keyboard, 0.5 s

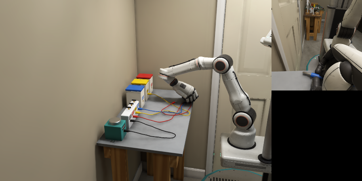R 372 775 1763, 29 88 38, 79 0 -61, 0, tips 24 49 155, 26 80 158, 9 62 105, -14 57 94, -30 55 84. Base. Camera 1624, -2 36 93, 100 4 0

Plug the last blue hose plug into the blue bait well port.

> x1 thumb 1 8 -4 index 1 -8 -6 middle 0 -1 -7 ring 0 0 -7 little 1 1 -5
